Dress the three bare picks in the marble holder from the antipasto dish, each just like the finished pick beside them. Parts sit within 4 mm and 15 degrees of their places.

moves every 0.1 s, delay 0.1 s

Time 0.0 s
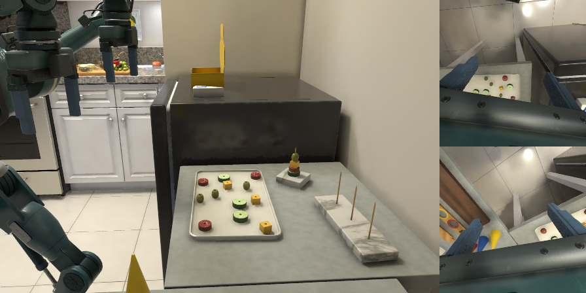C520 R429543394501600499524500597110e385500335 L441534470500600500523500597110e419491541

hold
R501502497500507499500 L499500501
R502504493500518497496 L498500503
R504507489500528495500 L497500505
R505508486500534493500 L497500506
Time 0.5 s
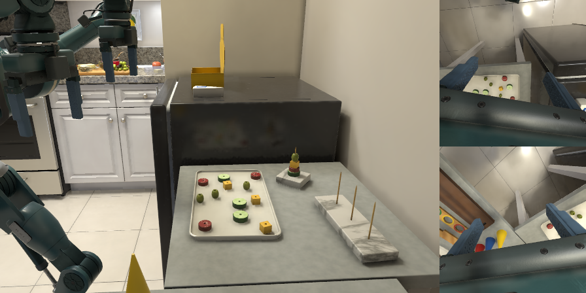C520 R430544392503600499541499591106e384500334 L441534471500600500523500597110e419491541

R505509484501539492500 L497500506
R505510483504542491495e483501488 L496500507
R506511482506545491500e482501488 L495500508
R507511481508548490500e481504487 L495500508
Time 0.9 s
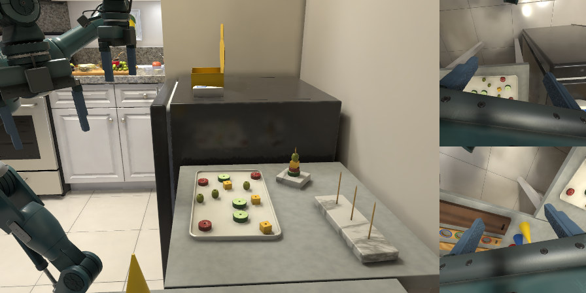C520 R432548385515599498584489554101e378501329 L439534474500600500524500597110e417492544

R507512481510549490500e481508486 L495500508
R507512480513550490495e480509486 L495500509
R506512481515549490500 L495500509
R506511481517548490500 L495500508
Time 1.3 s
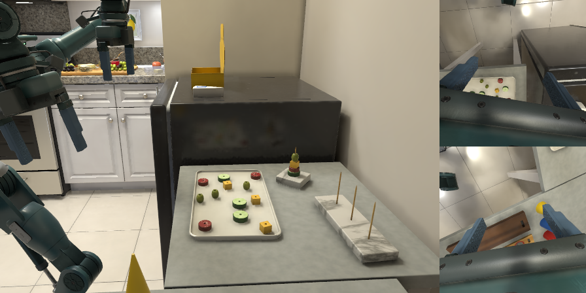C520 R435553377528596499595472483096e370503323 L437534477500600500523500597110e415493547

R506511482519546491500 L495500508
R506511482520543492495 L495500508
R506510484520540493500 L496500507
R505509486520536494500e481510492 L496500506
